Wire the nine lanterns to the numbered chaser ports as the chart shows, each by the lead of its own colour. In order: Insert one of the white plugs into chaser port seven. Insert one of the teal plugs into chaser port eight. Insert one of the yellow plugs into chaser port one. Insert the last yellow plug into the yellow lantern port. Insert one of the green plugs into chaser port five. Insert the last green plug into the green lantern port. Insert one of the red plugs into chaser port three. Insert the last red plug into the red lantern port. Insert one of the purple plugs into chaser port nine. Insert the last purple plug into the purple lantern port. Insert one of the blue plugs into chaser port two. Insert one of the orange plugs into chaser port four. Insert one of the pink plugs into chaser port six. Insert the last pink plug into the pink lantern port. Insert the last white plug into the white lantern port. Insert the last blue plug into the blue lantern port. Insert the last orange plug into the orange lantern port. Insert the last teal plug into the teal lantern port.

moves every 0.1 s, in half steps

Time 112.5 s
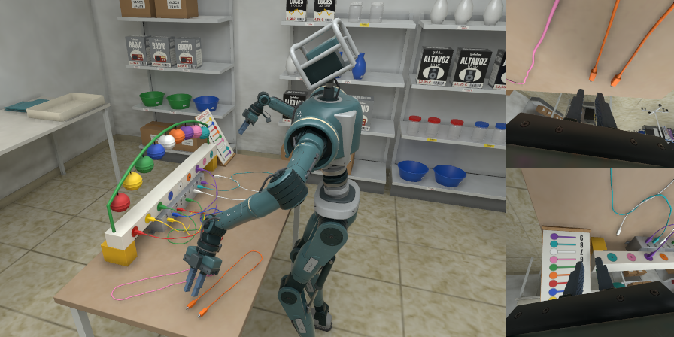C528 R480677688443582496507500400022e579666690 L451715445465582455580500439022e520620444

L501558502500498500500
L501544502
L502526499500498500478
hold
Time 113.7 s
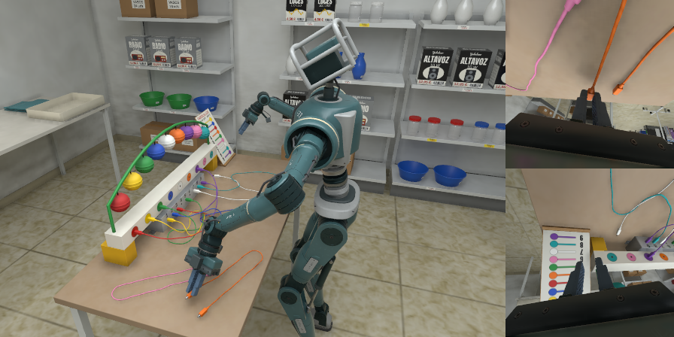C528 R480677688443582496507500400022e579666690 L451717449464582455579500438011e519622444

L492446587500520500500
L491458604500526500500
L491468616500530500500
L491472623500534500500
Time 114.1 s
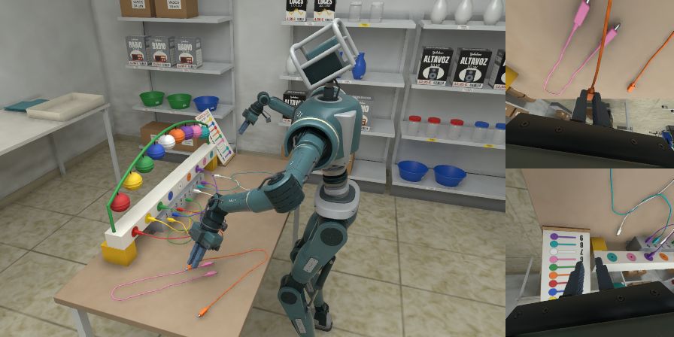C528 R480677688443582496507500400022e579666690 L449706468458582461568500426011e518624444

L489472623500536500500
L489472623500536500500
L491474623500536500500e460548526
L491472623500538500500
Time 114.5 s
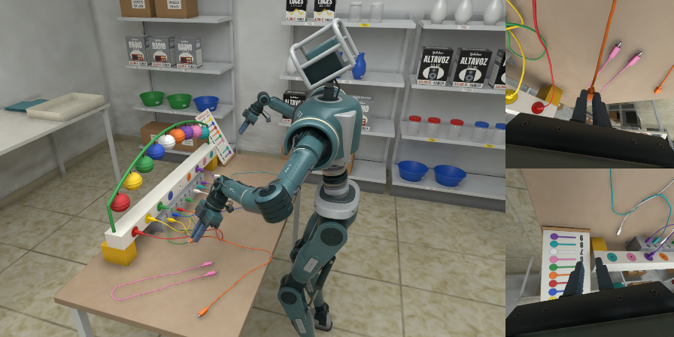C528 R480677688443582496507500400022e579666690 L447700497448582475544500410011e511634448

L491472623500540500500
L493474622500540500500
L492474625500540500500
L493476622500538500500
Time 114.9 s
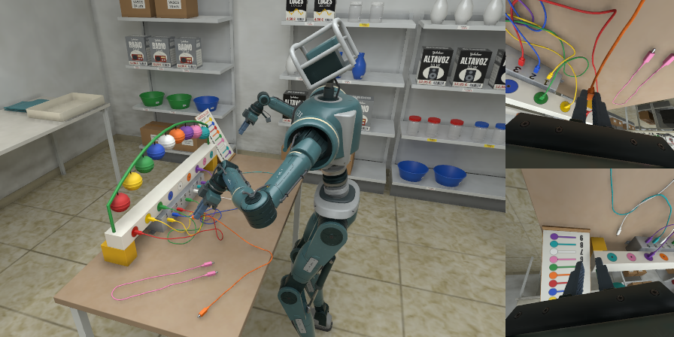C528 R480677688443582496507500400022e579666690 L446694523443582491516500401011e501644457

L492480625500536500500
L492488625500536500500e444538575
L493500622500534500500e449532577
L493522614500532500500e461532574
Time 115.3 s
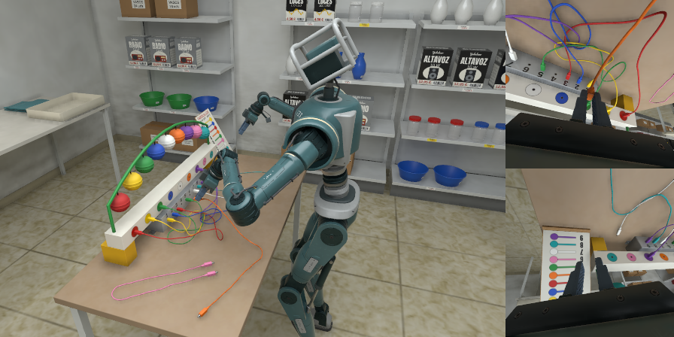C528 R480677688443582496507500400022e579666690 L444692549443582505490499401011e490653473

L491548604502528499500
L485570583503524501500
L477582560501520502500
L464574539500512500500
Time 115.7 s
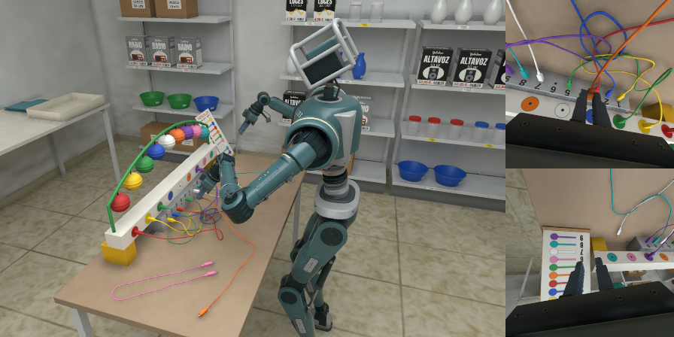C528 R480677688443582496507500400022e579666690 L441705567445582516472499404011e486661485

L454558525
L455540517
L461530510
L473518507
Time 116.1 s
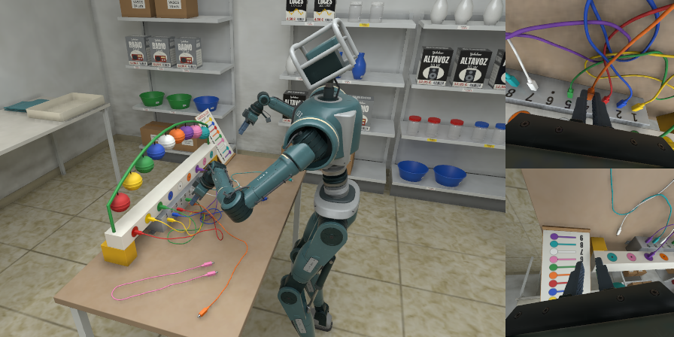C528 R480677688443582496507500400022e579666690 L432714572445582517470500405011e485664492

L484510503
hold
hold
L499500498
hold
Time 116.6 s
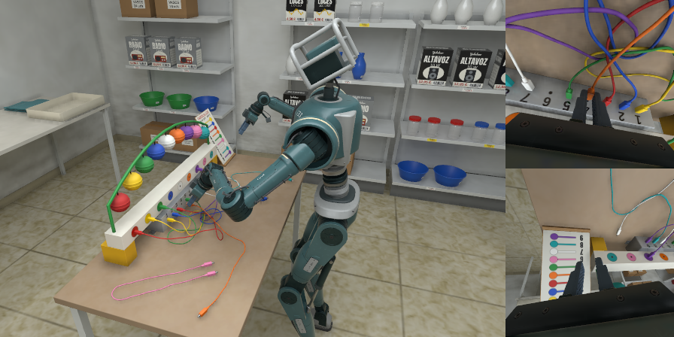C528 R480677688443582496507500400022e579666690 L430715572445582517470500405011e485664493

hold
hold
hold
L501500497
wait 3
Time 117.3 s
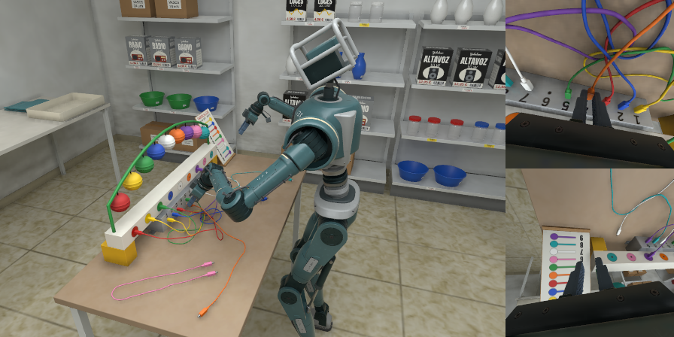C528 R480677688443582496507500400022e579666690 L430715572445582517470500404011e485664493

L491504505500502500500
L482508508e492494509
L477506507500502500500
L481502506
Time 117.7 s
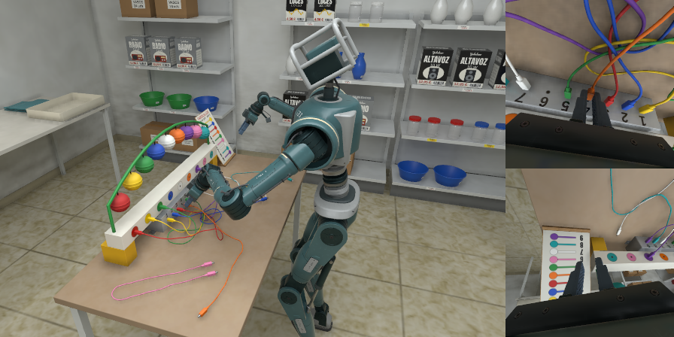C528 R480677688443582496507500400022e579666690 L426717573445582517469500405011e484663494

L485500505
L483500507
L480500509
L475500508
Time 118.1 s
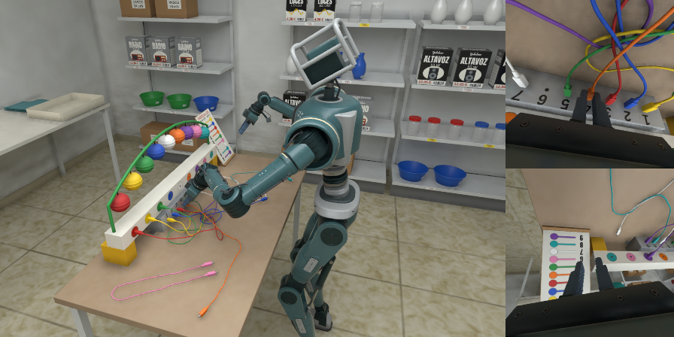C528 R480677688443582496507500400022e579666690 L424716574446582517469499405011e483663496

L479502507
hold
L490502503
L500502500
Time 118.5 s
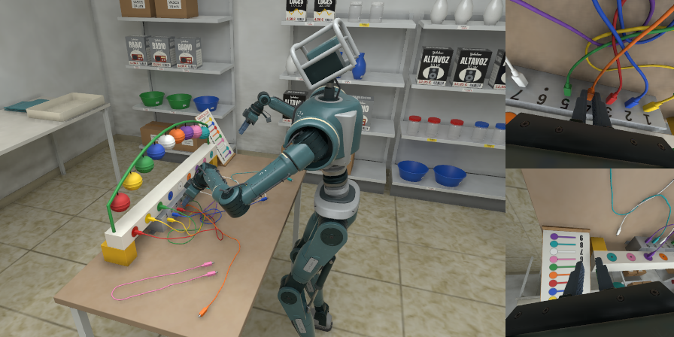C528 R480677688443582496507500400022e579666690 L424716574446583517469499405011e483663497

hold
L501500502
L501500502
hold
L501500502502500499515
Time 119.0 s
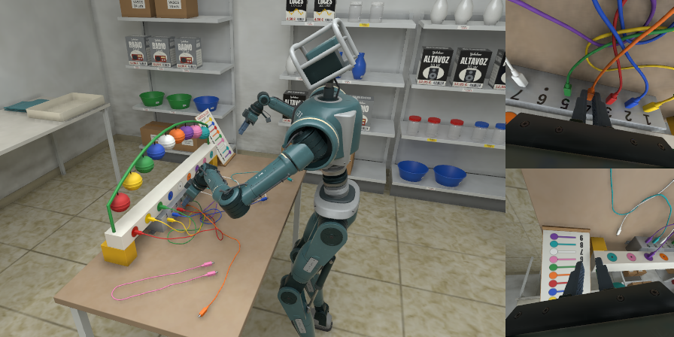C528 R480677688443582496507500400022e579666690 L424717574445582517469500405011e483663496

L501500502502500499511
hold
hold
L501498497
L509488495
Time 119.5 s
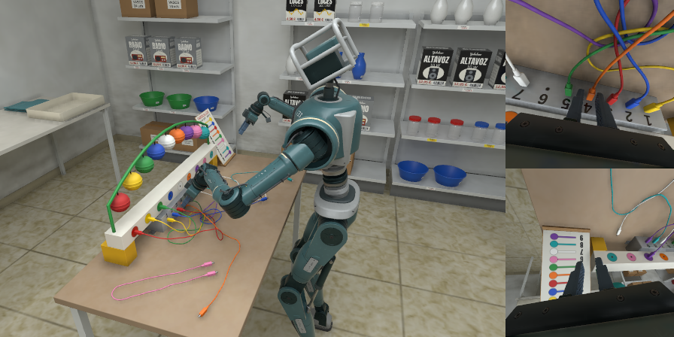C528 R480677688443582496507500400022e579666690 L424716574446582518469500405022e483663496

L520474491498502501500
L536452486498506501500
L544434481500512500500
L546424473500530500500e505456431
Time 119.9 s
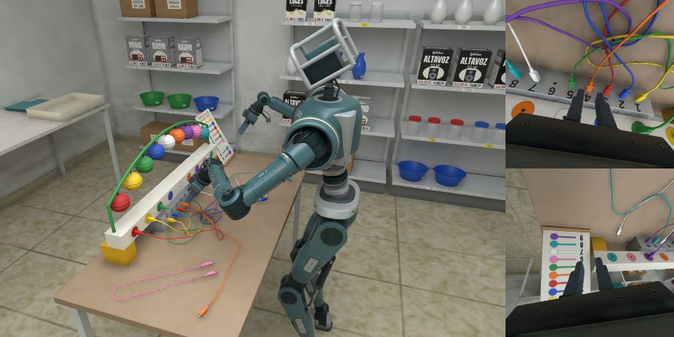C528 R480677688443582496507500400022e579666690 L431707571446582520465500406022e484660490

L542424461500548500500e512440414
L535434447499560498500e527432401
L529448434499568498500e541430399
L525466427500572500500e550432406
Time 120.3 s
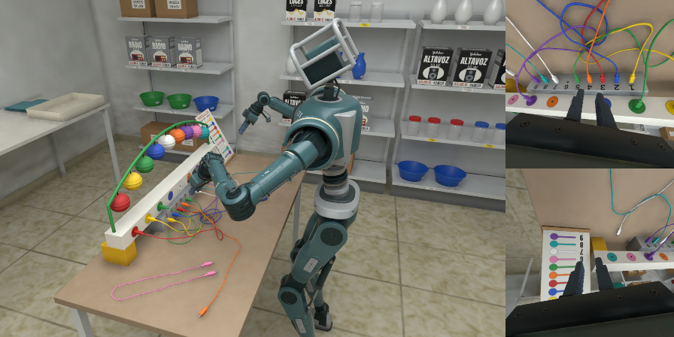C528 R480677688443582496507500400022e579666690 L438693561459582539431500428022e489647470

L525482422500572500500
L524494423500572500500
L522500426502572499500
L522508426502572499500
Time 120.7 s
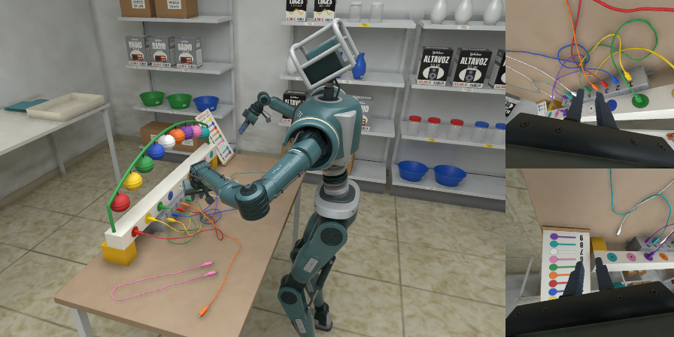C528 R480677688443582496507500400022e579666690 L444691545483582554404500471022e499637457

L524512425500574500500
L526518424500576500500
L525522422500578500500
L525530422500578500500
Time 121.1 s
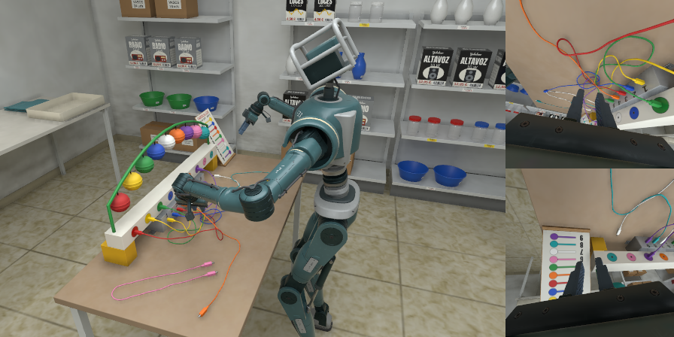C528 R480677688443582496507500400022e579666690 L449694528514582555403500524022e501637455

L524534423500576500500
L525536421500574500500
L525538416498574501500
L524540412498572501500
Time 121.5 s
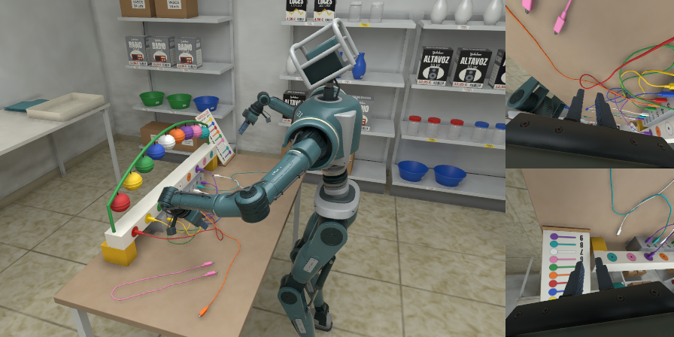C528 R480677688443582496507500400022e579666690 L453701514538582544425500566022e498640459

L522540411498566501500e487504513
L522538417498554501500
L519530429498540501500
L513520450500524500500
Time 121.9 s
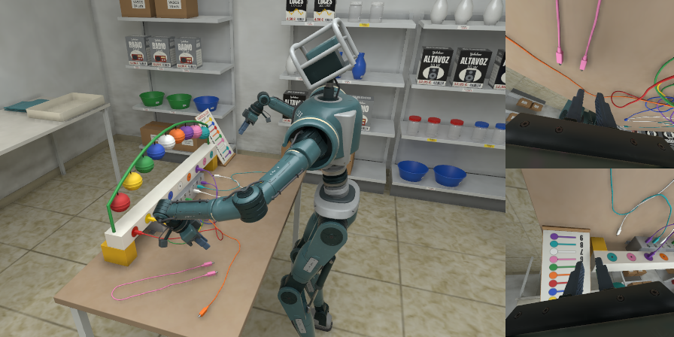C528 R480677688443582496507500400022e579666690 L458709494553582522463500593022e497641460

L507510470
L504506486
L501502496498500501500
hold
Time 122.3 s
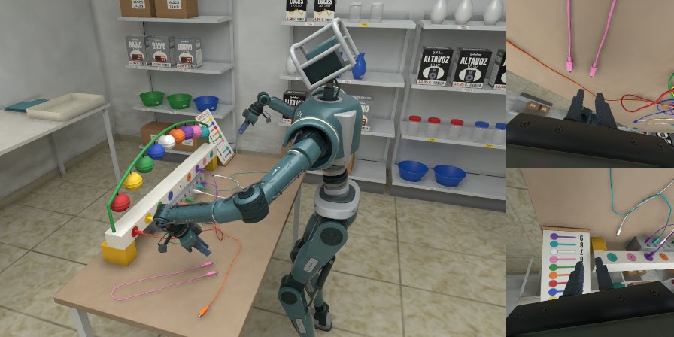C528 R480677688443582496507500400022e579666690 L459711490554582519467500594022e497641459

hold
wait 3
L499500503
hold
hold
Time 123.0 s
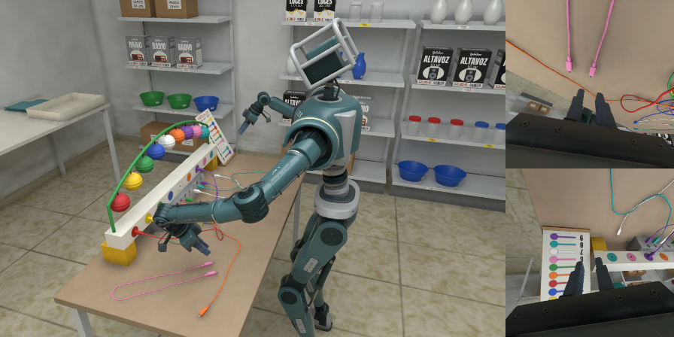C528 R480677688443582496507500400022e579666690 L459710490554582519467500594022e497641459

L499520498
L499542498500498500500
L499558498
L499560498500498500500
